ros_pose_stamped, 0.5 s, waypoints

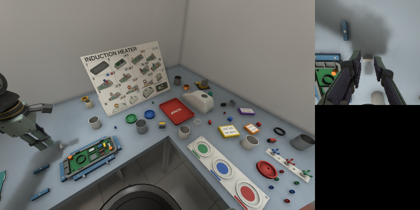R 581 287 78, 0 0 -100, 96 27 0, 25. Base. Camera 234 -27 468, 69 -24 -68, -32 -95 0
pose: {position: {x: 0.5811, y: 0.2868, z: 0.0776}, orientation: {x: -0.605, y: -0.796, z: 0.001, w: 0.002}}
gripper: {position: 0.0250}
base: {forward: 0.0000, left: 0.0000, turn_left: 0.000}

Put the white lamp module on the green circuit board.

pose: {position: {x: 0.5843, y: 0.2779, z: 0.0568}, orientation: {x: -0.605, y: -0.796, z: 0.001, w: 0.002}}
gripper: {position: 0.0380}
base: {forward: -0.0001, left: -0.0001, turn_left: 0.000}
